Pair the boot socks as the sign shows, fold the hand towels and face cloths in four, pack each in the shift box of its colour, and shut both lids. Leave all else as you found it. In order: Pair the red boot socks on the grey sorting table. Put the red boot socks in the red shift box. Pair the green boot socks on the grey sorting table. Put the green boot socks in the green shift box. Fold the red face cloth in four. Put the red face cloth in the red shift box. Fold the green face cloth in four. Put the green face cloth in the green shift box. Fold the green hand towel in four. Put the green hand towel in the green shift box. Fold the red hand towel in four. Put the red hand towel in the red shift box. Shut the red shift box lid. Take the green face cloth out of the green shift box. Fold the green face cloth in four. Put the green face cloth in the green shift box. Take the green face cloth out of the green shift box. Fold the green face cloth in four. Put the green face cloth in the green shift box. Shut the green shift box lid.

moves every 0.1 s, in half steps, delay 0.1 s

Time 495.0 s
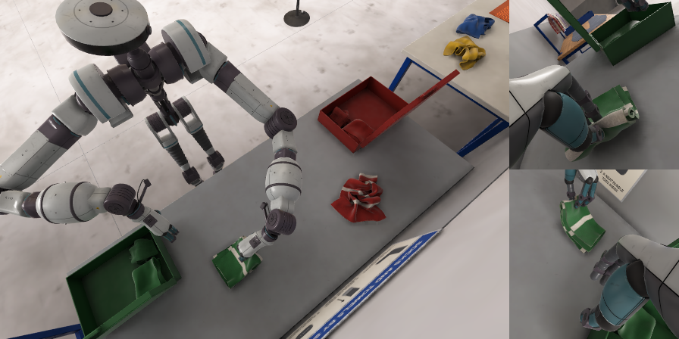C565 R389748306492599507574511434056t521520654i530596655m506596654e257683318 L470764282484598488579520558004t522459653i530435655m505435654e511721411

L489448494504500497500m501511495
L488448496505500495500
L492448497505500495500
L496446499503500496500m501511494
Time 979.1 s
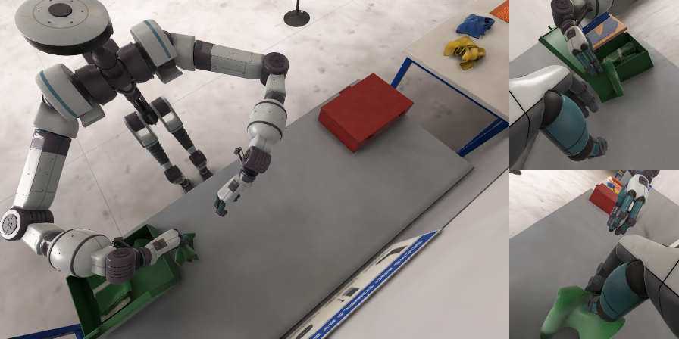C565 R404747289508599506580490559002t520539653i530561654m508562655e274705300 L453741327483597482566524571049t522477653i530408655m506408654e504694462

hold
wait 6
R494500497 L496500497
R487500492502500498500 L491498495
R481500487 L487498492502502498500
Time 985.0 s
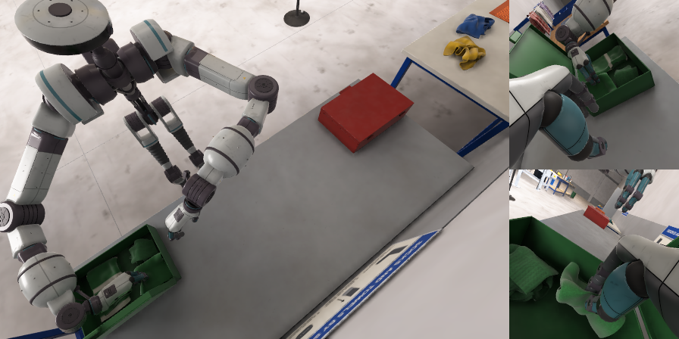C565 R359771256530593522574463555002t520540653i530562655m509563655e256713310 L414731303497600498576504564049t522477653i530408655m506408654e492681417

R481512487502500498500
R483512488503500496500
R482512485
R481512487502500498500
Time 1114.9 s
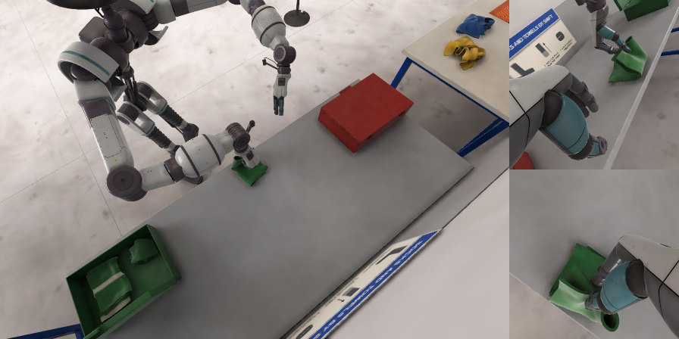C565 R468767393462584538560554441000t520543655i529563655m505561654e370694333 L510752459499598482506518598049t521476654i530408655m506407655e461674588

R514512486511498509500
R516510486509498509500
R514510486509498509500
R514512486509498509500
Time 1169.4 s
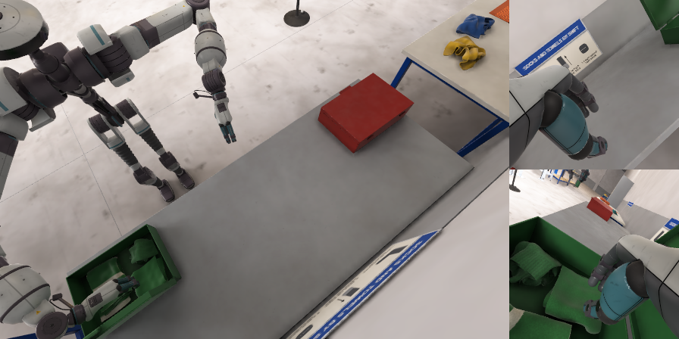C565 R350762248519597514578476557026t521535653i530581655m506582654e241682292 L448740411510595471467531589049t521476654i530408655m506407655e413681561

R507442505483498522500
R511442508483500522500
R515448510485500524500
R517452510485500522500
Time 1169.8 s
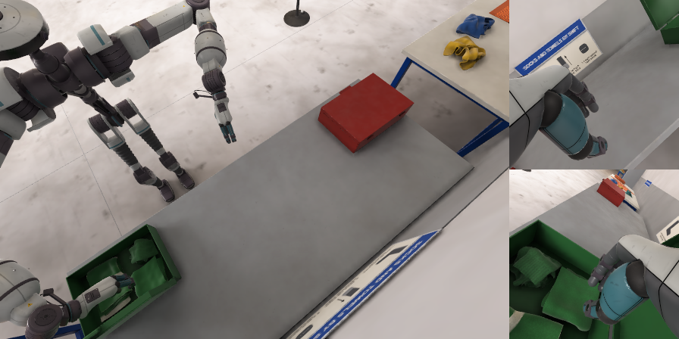C565 R351750249503600502581496559026t521535653i530581655m506582654e243668291 L448740411510595471467531589049t521476654i530408655m506407655e413681561

R515462510487500521500
R511474509490500517500
R507486505493500509500
hold
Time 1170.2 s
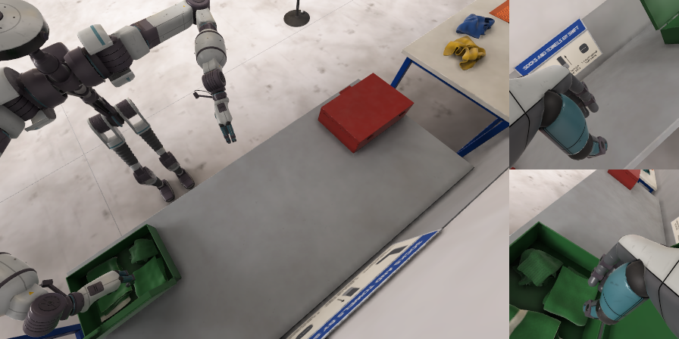C565 R353743250489599493580513559026t521535653i530581655m506582654e247660291 L448740411510595471467531589049t521476654i530408655m506407655e413681561

hold
hold
R498496502503502494500t500498500i500501500m500501500
R493490505506508489500t500495500i500505500m500505500
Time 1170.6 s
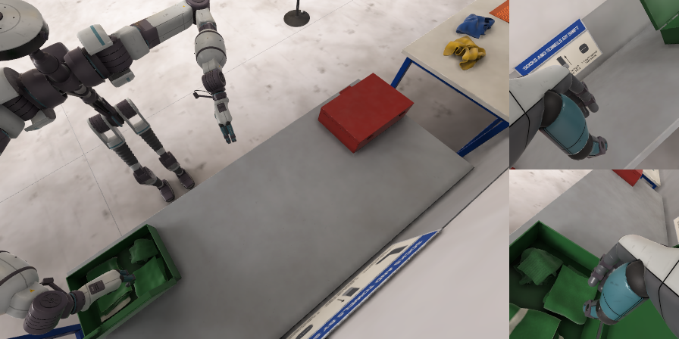C565 R353743250490599492580513558026t521535653i530581655m506582654e246660291 L448740411511595471467531589049t521476654i530408655m506407655e413681561

R487486506511512481500t500492500i500508500m500508500
R485482506511516477500t500492500i500509500m500508500
R485484508513516476500t500494500
R487480508514516474500
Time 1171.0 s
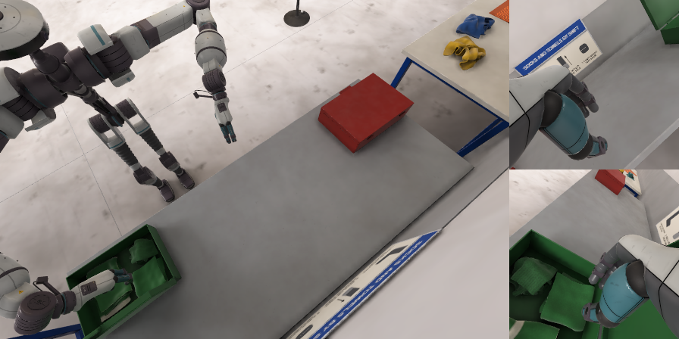C565 R351739252503600499586498551042t521527653i530590655m506590655e234663292 L448740411510595471467531589049t521476654i530408655m506407655e413681561

R487482506514516474500m500501500
R487482504511518475500
R487482504511518475500
R487480504513516476500
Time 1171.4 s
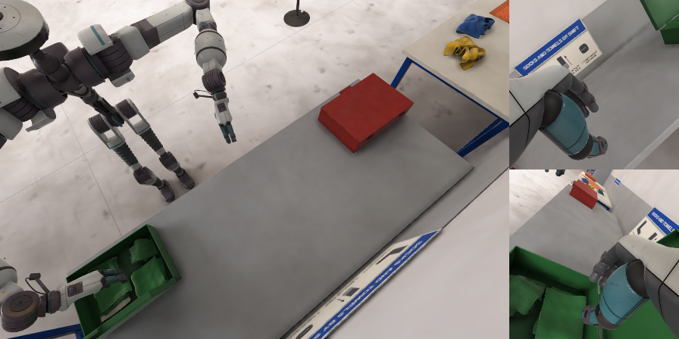C565 R350735254521597507590478539046t521525653i530592655m506591655e220668294 L448740411510595471467531589049t521476654i530408655m506407655e413681561

R487480504513516476500
R490480503509518475500
R490480501505522478500e443510519
R490480503502526482500
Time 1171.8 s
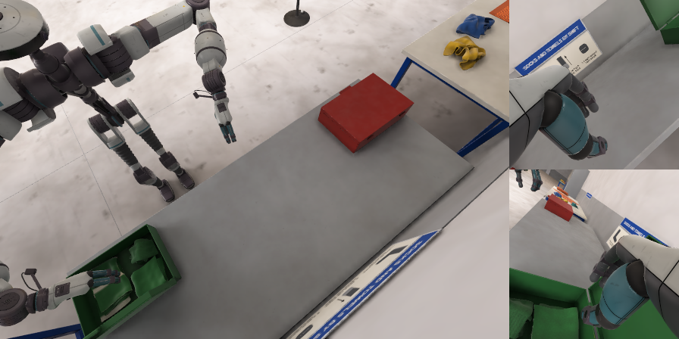C565 R348730255539592510588460524046t521525653i530592655m506591655e209672297 L448740411510595471467531589049t521476654i530408655m506407655e413681561

R490476503500528484500
R488480502500530486500
R488478500500530486500
R488476500500528486500
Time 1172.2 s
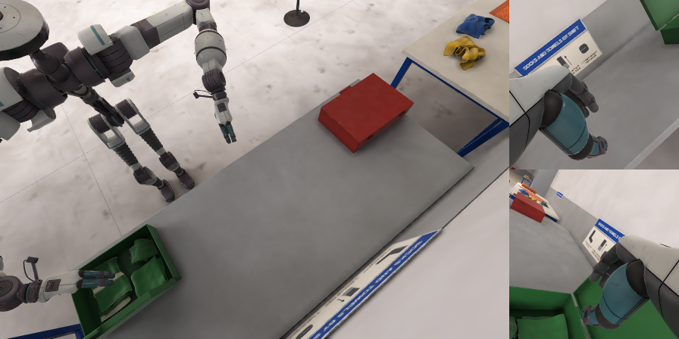C565 R346725255550587501586450505046t521525653i530592655m506591655e197672302 L448740411510595471467531589049t521476654i530408655m506407655e413681561

R488476500500528486500
R488476500498528486500
R490478501498528486500
R492478499500528488500
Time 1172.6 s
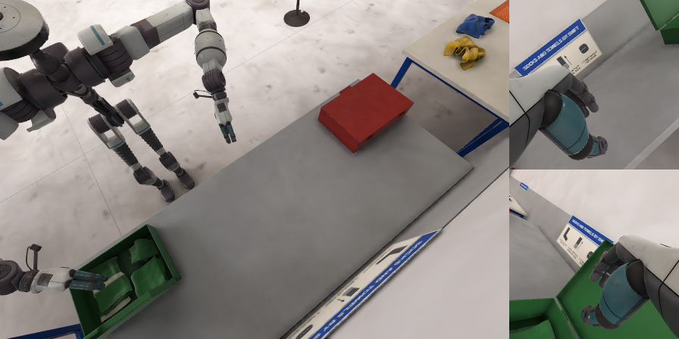C565 R344719254558580488579440486046t521525653i530592655m506591655e189670306 L448740411510595471467531589049t521476654i530408655m506407655e413681561

R496478499501526492500
R498482500501522496500
R500484500502518498500
R500486500504518503500e512434500
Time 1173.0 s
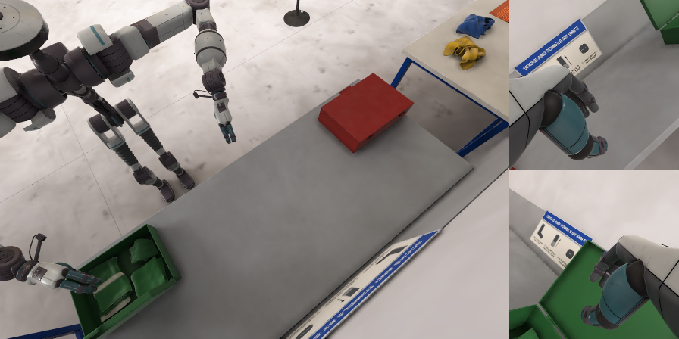C565 R343716254559578480573437474046t521525653i530592655m506591655e188660307 L448740411510595471467531589049t521476654i530408655m506407655e413681561

R500484500503518504500e518426498
R500484500503518506500e524420501 Le500502502
R500482498505520509500e530416502
R502476498507526511500e534408504
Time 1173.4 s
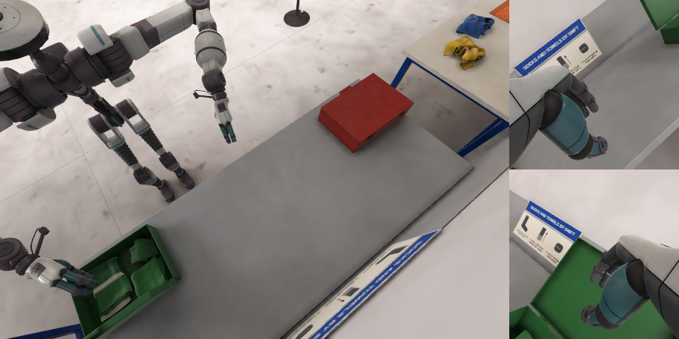C565 R342712253554580474570440462046t521525653i530592655m506591655e192644307 L448739411511595471467531589049t521476654i530408655m506407655e413681561

R500478498507528511500e540412505
R500476498507530511500e538428505
R502470498507530511500e538436505
R502474498508530513500e540442503
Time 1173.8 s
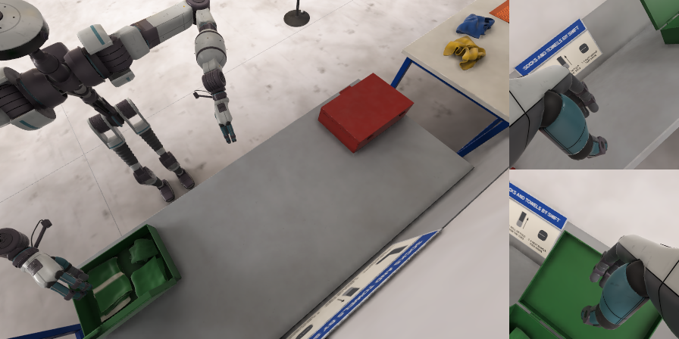C565 R341707252543585469564447444046t521525653i530592655m506591655e199630308 L448740411510595471467531589049t521476654i530408655m506407655e413681561

R504470499508530513500e540448503
R506472499508530513500e540456501
R506472497509528511500e542464500
R506464497509524511500e536468501
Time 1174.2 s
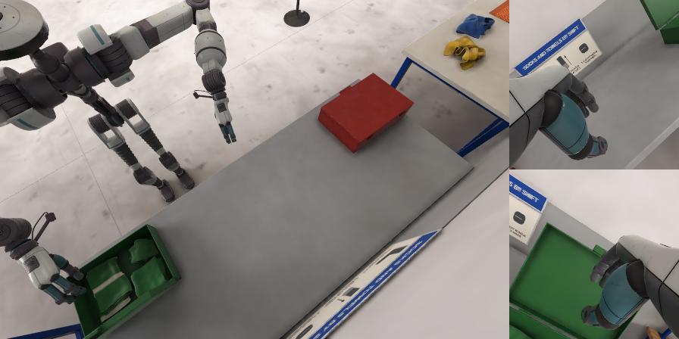C565 R341702251528590466554456428046t521525653i530592655m506591655e206621309 L448740411510595471467531589049t521476654i530408655m506407655e413681561

R507466493514514516500e534468502
R510464487520504519500e531464506
R515458478524496517500e534468504
R518456472526494518500e538478499
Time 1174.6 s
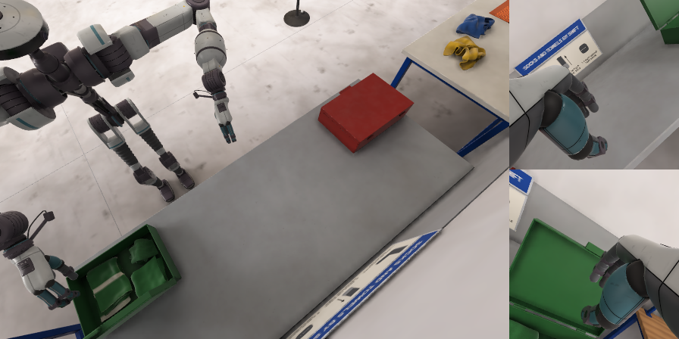C565 R342695249515596475552471419046t521525653i530592655m506591655e213614310 L448740411511595471467531589049t521476654i530408655m506407655e413681561

R521456466526494518500e542496489
R525456465526494518500e545518478
R525458465526496516500e548530472
R523462467522496513500e552528473
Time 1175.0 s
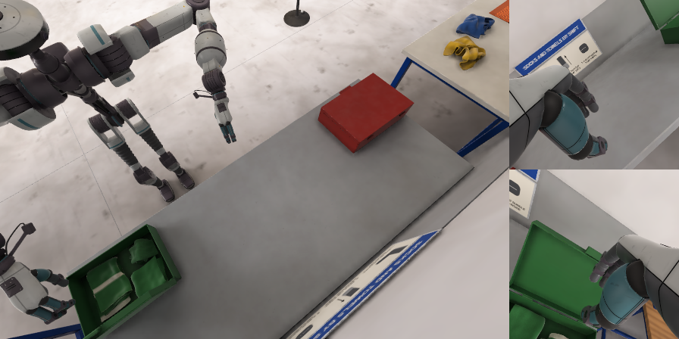C565 R346685243503600495557494418046t521525653i530592655m506591655e223617306 L448740411511595471467531589049t521476654i530408655m506407655e413681561

R518470472517496510500e545522480
R513478481511496508500e534516486
R507490491507498505500e521514491
hold
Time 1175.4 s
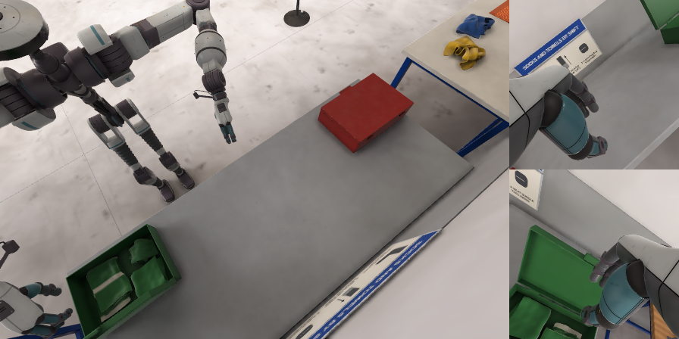C565 R349680238495600507560508420046t521525653i530592655m506591655e230621302 L448740411510595471467531589049t521476654i530408655m506407655e413681561

hold
hold
R500500498
R508500489502500502500
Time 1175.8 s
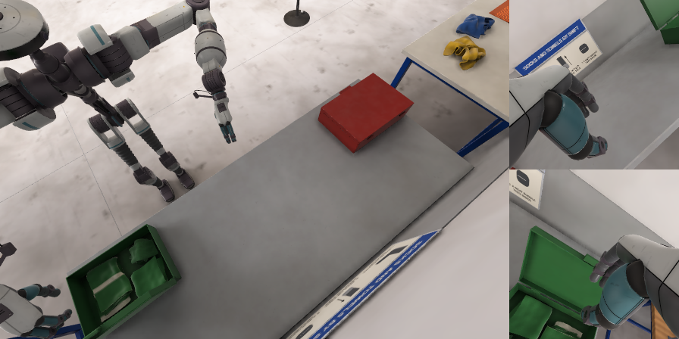C565 R349679238495600507559509420046t521525653i530592655m506591655e231621302 L448740411511595471467531589049t521476654i530408655m506407655e413681561

R517500480
R524500469502500502500
R530502460504500503500
R532502458504500503500e562506492
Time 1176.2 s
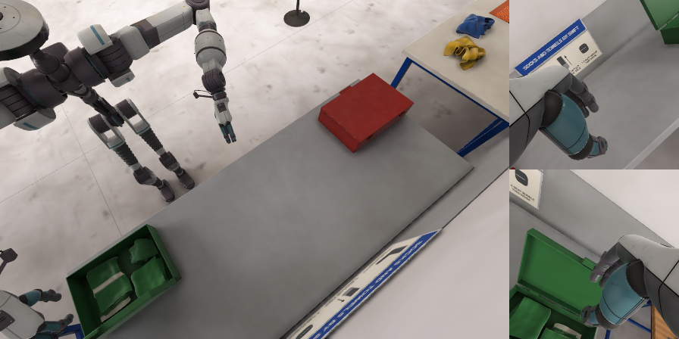C565 R353679233493599509559511420046t521525653i530592655m506591655e239622300 L448740411511595471467531589049t521476654i530408655m506407655e413681561

R532502458503502504500
R532498458
R532502458502500502500
R530502458502500502500
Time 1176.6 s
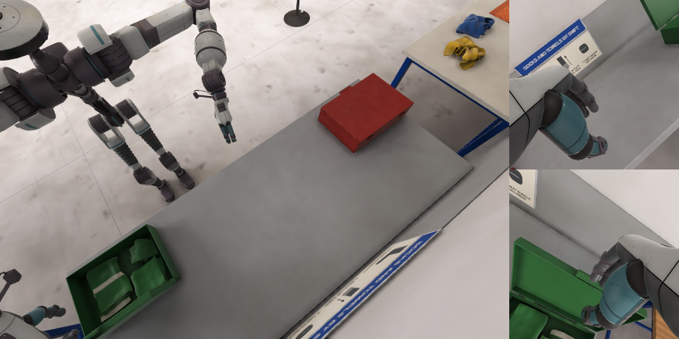C565 R361679223491599513559516420046t521525653i530592655m506591655e254625299 L448740411511595471467531589049t521476654i530408655m506407655e413681561

R530506458
R528514459500500502500e564520500
R525520465e558518502
R515526482
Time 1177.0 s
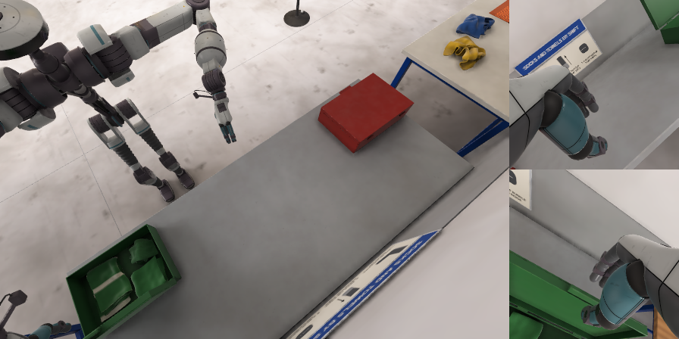C565 R366681215489598514558518421046t521525653i530592655m506591655e268630299 L448740411511595471467531589049t521476654i530408655m506407655e413681561

R503532496500500500500
R494528503
R494520503
hold
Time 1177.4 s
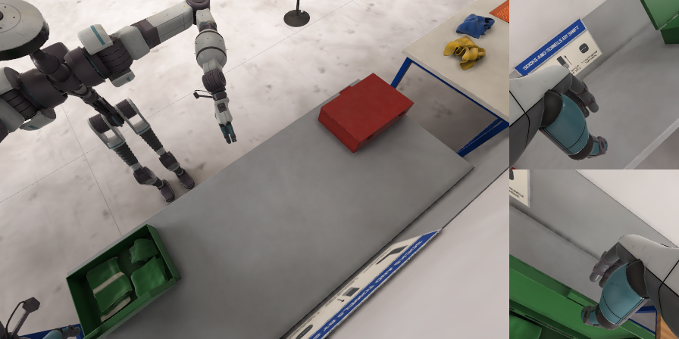C565 R367687214489598514558518421046t521525653i530592655m506591655e267632298 L448740411511595471467531589049t521476654i530408655m506407655e413681561

R500504502
hold
hold
hold
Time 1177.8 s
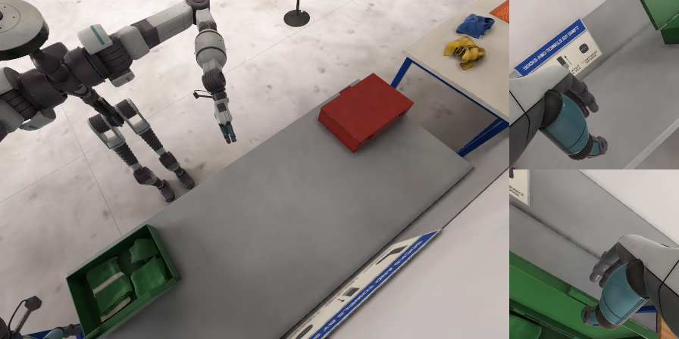C565 R367688215489598514558518421046t521525653i530592655m506591655e266633298 L448740411510595471467531589049t521476654i530408655m506407655e413681561

R500502500
R500506500
R500510502
R500510502
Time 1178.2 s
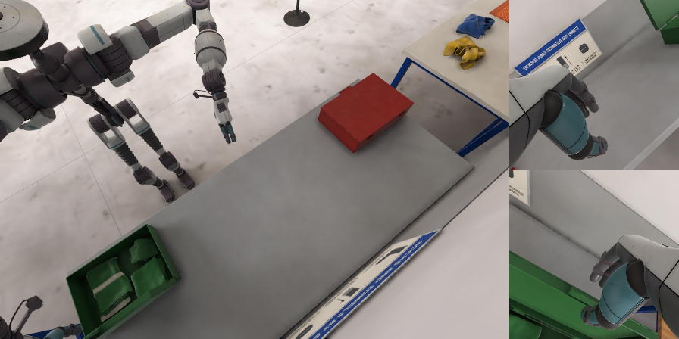C565 R367689215489598514558518421046t521525653i530592655m506591655e266633298 L448740411510595471467531589049t521476654i530408655m506407655e413681561

R500510502
R500512502
R498512502
R498512502
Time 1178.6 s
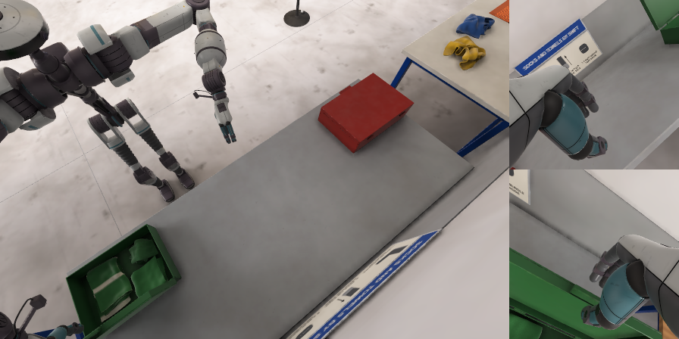C565 R366691215489598514558518421046t521525653i530592655m506591655e265634297 L448740411510595471467531589049t521476654i530408655m506407655e413681561

R500512500
R500512500
R500512502
R498510502
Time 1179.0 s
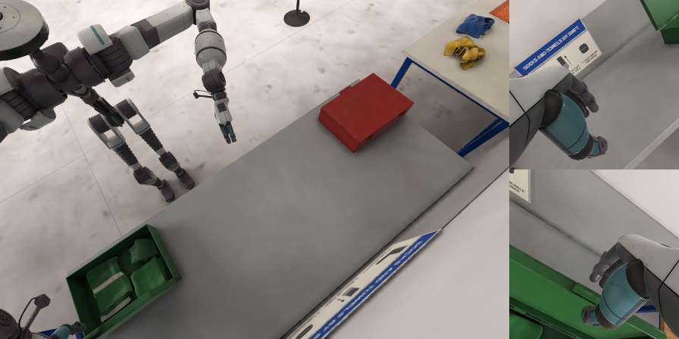C565 R366694215489598514558518421046t521525653i530592655m506591655e264635297 L448740411510595471467531589049t521476654i530408655m506407655e413681561

R498510502
R498510502
R500512502
R500510502e498496502
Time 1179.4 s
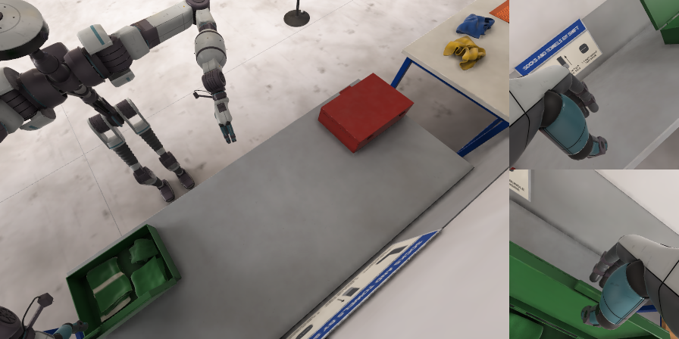C565 R366696216489598514558518421046t521525653i530592655m506591655e264636297 L448740411510595471467531589049t521476654i530408655m506407655e413681561

R500508502
R500504500498500500500
R500506500
hold
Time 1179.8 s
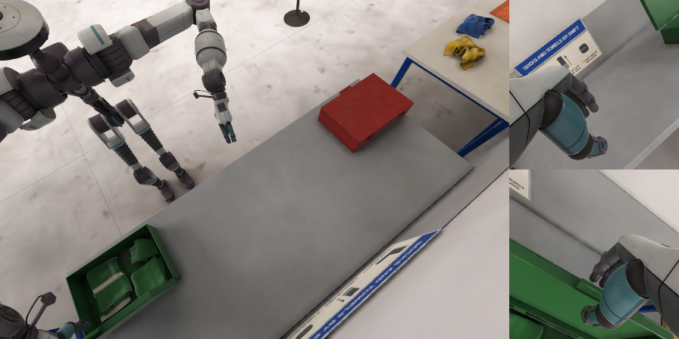C565 R366698216489599513558517421046t521525653i530592655m506591655e263635297 L448740411510595471467531589049t521476654i530408655m506407655e413681561

hold
Rt500502500i500498500m500498500
R497498504500500498500t500506500i500494500m500495500
R493498507498500498500t500502500i500498500m500498500
R491496509496500497500t501510498i500494499m500497499
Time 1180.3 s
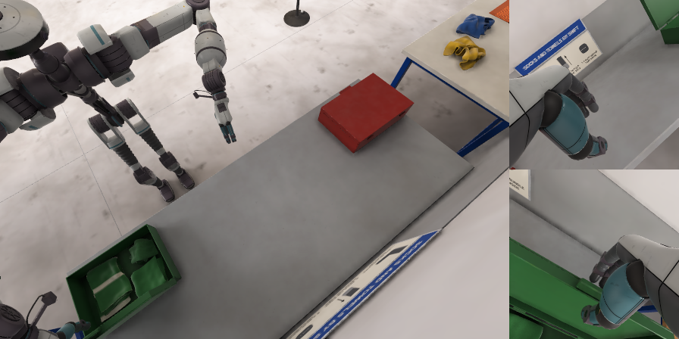C565 R366698216490599513559516421040t521528653i530588655m506588655e261635297 L448740411510595471467531589049t521476654i530408655m506407655e413681561

R491498509496500497500t500501500i500498500m500498500
R491498509496500497500t500506499i500495499m500497499
R492498511499500496500t501511498i500491498m500496499
R493498509497500496500t500498500i500501500m500500501
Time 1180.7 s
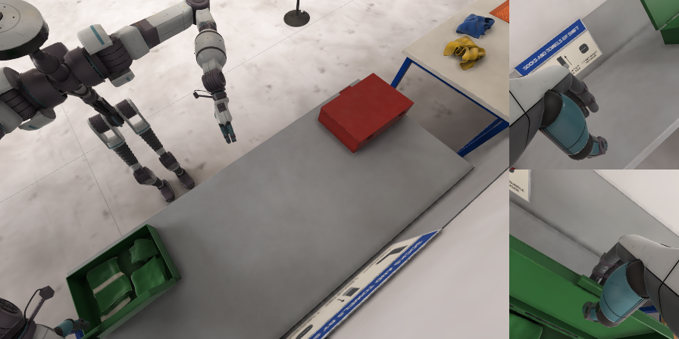C565 R364697218492599510559513420032t522533653i530585654m506586654e256633297 L448740411510595471467531589049t521476654i530408655m506407655e413681561

R493498509496500497500i500502501m500501501
R492498511496500497500i500505502
R492498511496500497500i500502501
R493498509496500497500
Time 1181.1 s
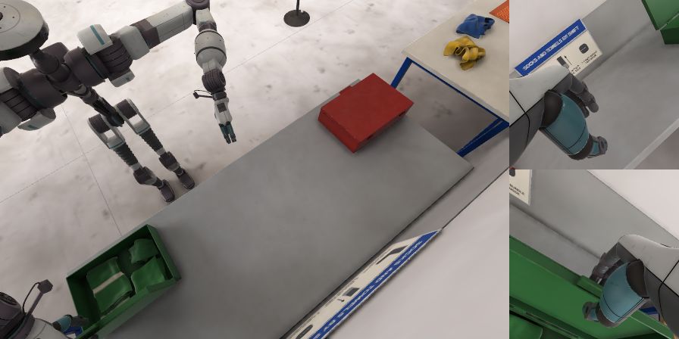C565 R362697220495600508559509420035t522530653i530586655m506586655e251632297 L448740411510595471467531589049t521476654i530408655m506407655e413681561

R492496511496500497500i500499499
R492498511496500497500
R492498511m500499499e483490504
R493500509496500497500m500499500e481488506
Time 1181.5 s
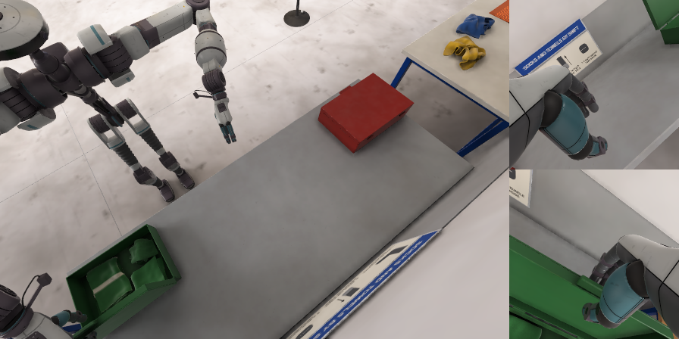C565 R361696222496600505559506420036t521530653i530586655m506587655e246630297 L448740411510595471467531589049t521476654i530408655m506407655e413681561

R493498509497500496500
R492502511496500497500
R492496511496500497500
R492498511496500497500
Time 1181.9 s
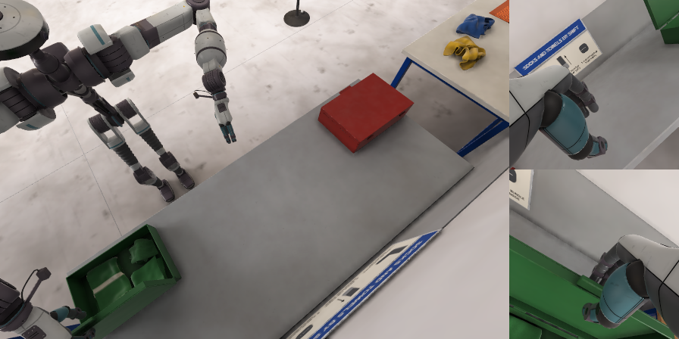C565 R359696225499600501559502419036t521530653i530586654m506586655e242629298 L448740411510595471467531589049t521476654i530408655m506407655e413681561

R492500511496500497500
R493500509496500497500
R493500509497500496500
R491500509
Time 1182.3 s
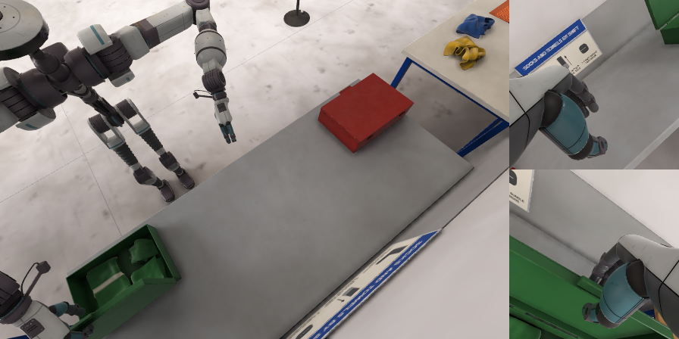C565 R358696226501600499559498419035t521530653i530586654m506586655e238628298 L448740411510595471467531589049t521476654i530408655m506407655e413681561

R492500511498500498500
R492500511496500497500
R492500511496500497500
R493500509496500497500e480508499
